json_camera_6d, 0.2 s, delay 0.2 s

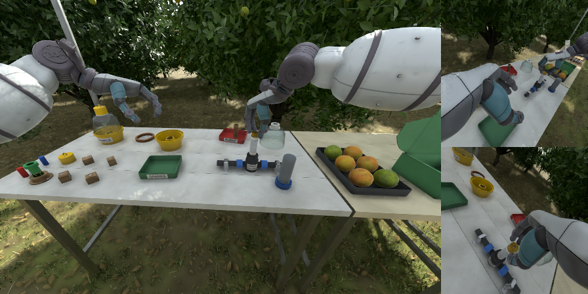R 135 -61 577, 2 86 51, -40 -46 79, 33, tips 21 31 153, 34 84 155, 9 85 154. L -249 -110 510, 58 81 7, -52 43 -74, 60, tips 21 -18 153, 34 -98 154, 9 -98 154. Base. Head -1 30. Camera 421, 0 -86 -51
{"right": {"position": [0.135, -0.061, 0.577], "rotation": [-0.917, 0.221, -0.332, -0.399, -0.464, 0.791], "gripper": 0.033, "thumb": [0.021, 0.031, 0.153], "index": [0.034, 0.084, 0.155], "middle": [0.009, 0.085, 0.154]}, "left": {"position": [-0.249, -0.110, 0.510], "rotation": [0.634, -0.392, -0.667, -0.515, 0.428, -0.742], "gripper": 0.060, "thumb": [0.021, -0.018, 0.153], "index": [0.034, -0.098, 0.154], "middle": [0.009, -0.098, 0.154]}, "base": [0.000, 0.000, 0.000], "head": [-0.025, 0.530]}

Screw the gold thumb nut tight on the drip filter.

{"right": {"position": [0.135, -0.062, 0.578], "rotation": [-0.506, 0.444, -0.739, -0.862, -0.259, 0.435], "gripper": 0.033, "thumb": [0.021, 0.031, 0.153], "index": [0.034, 0.084, 0.155], "middle": [0.009, 0.085, 0.154]}, "left": {"position": [-0.249, -0.110, 0.510], "rotation": [0.633, -0.393, -0.667, -0.516, 0.428, -0.742], "gripper": 0.060, "thumb": [0.022, -0.017, 0.153], "index": [0.034, -0.098, 0.154], "middle": [0.009, -0.098, 0.154]}, "base": [0.000, 0.000, 0.000], "head": [-0.022, 0.529]}
